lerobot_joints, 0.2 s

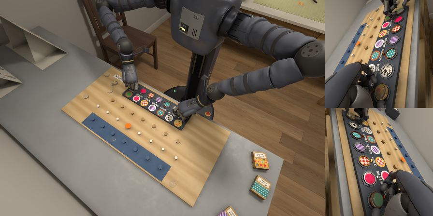R joints 68 54 -91 125 54 -48 26, 425 -102 844, -1 0 -100, 60 80 0, 24, tips 17 20 107, 17 74 108, 6 43 74, -10 40 65, -22 40 58. L joints -53 127 13 135 8 -21 89, 383 209 844, 0 -1 -100, -74 68 0, 24, tips 16 -20 106, 16 -74 108, 6 -43 73, -10 -40 64, -21 -39 58. Torso joints 665. Base. Camera 785 420 1582, -41 -36 -84, -67 74 1
{"right_j1.pos": 68.5, "right_j2.pos": 54.1, "right_j3.pos": -90.9, "right_j4.pos": 124.9, "right_j5.pos": 54.2, "right_j6.pos": -48.1, "right_j7.pos": 25.5, "right_grip.pos": 25, "right_thumb_x.pos": 16.7, "right_thumb_y.pos": 19.7, "right_thumb_z.pos": 107.1, "right_index_x.pos": 16.6, "right_index_y.pos": 73.9, "right_index_z.pos": 107.8, "right_middle_x.pos": 6.3, "right_middle_y.pos": 43.3, "right_middle_z.pos": 73.6, "right_ring_x.pos": -9.9, "right_ring_y.pos": 40.3, "right_ring_z.pos": 64.6, "right_little_x.pos": -21.7, "right_little_y.pos": 39.6, "right_little_z.pos": 58.1, "left_j1.pos": -53.2, "left_j2.pos": 127.4, "left_j3.pos": 12.6, "left_j4.pos": 134.5, "left_j5.pos": 7.9, "left_j6.pos": -21.0, "left_j7.pos": 88.8, "left_grip.pos": 25, "left_thumb_x.pos": 16.2, "left_thumb_y.pos": -19.8, "left_thumb_z.pos": 106.2, "left_index_x.pos": 16.3, "left_index_y.pos": -73.6, "left_index_z.pos": 108.2, "left_middle_x.pos": 6.3, "left_middle_y.pos": -43.4, "left_middle_z.pos": 73.4, "left_ring_x.pos": -9.7, "left_ring_y.pos": -39.7, "left_ring_z.pos": 64.3, "left_little_x.pos": -21.3, "left_little_y.pos": -39.4, "left_little_z.pos": 58.4, "t1.pos": 664.6, "forward.pos": 0.0, "left.pos": 0.0, "turn_left.pos": 0.0}

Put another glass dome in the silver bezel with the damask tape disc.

{"right_j1.pos": 69.6, "right_j2.pos": 54.6, "right_j3.pos": -90.4, "right_j4.pos": 125.1, "right_j5.pos": 56.1, "right_j6.pos": -48.6, "right_j7.pos": 24.6, "right_grip.pos": 25, "right_thumb_x.pos": 16.7, "right_thumb_y.pos": 19.8, "right_thumb_z.pos": 107.1, "right_index_x.pos": 16.6, "right_index_y.pos": 73.9, "right_index_z.pos": 107.8, "right_middle_x.pos": 6.3, "right_middle_y.pos": 43.9, "right_middle_z.pos": 73.2, "right_ring_x.pos": -9.9, "right_ring_y.pos": 40.6, "right_ring_z.pos": 65.8, "right_little_x.pos": -21.3, "right_little_y.pos": 39.3, "right_little_z.pos": 58.9, "left_j1.pos": -50.2, "left_j2.pos": 127.9, "left_j3.pos": 10.9, "left_j4.pos": 135.1, "left_j5.pos": 9.1, "left_j6.pos": -19.9, "left_j7.pos": 88.6, "left_grip.pos": 25, "left_thumb_x.pos": 16.4, "left_thumb_y.pos": -19.4, "left_thumb_z.pos": 106.2, "left_index_x.pos": 16.4, "left_index_y.pos": -73.7, "left_index_z.pos": 108.1, "left_middle_x.pos": 6.3, "left_middle_y.pos": -43.4, "left_middle_z.pos": 74.4, "left_ring_x.pos": -9.7, "left_ring_y.pos": -39.7, "left_ring_z.pos": 66.3, "left_little_x.pos": -21.4, "left_little_y.pos": -39.6, "left_little_z.pos": 59.4, "t1.pos": 664.6, "forward.pos": 0.0, "left.pos": 0.0, "turn_left.pos": 0.0}
